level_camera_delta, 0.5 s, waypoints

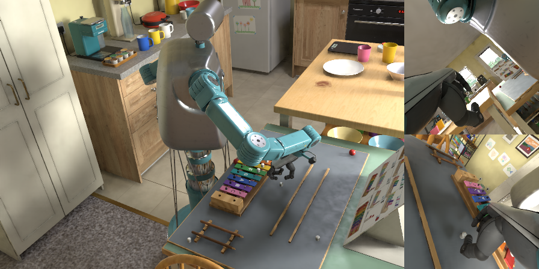R 222 1060 1252, 0 100 0, -100 0 5, 13, tips 17 27 107, 17 67 108, 6 44 74. L 17 917 1909, 61 64 -46, -51 76 39, 19, tips 16 -23 106, 17 -71 108, 7 -44 74. Base. Camera 1098, -5 54 84, 100 9 0

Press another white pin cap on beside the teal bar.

R500526500500501500501t499499500m500500500 L500500500500500500501t500500500m500500500 B500501500
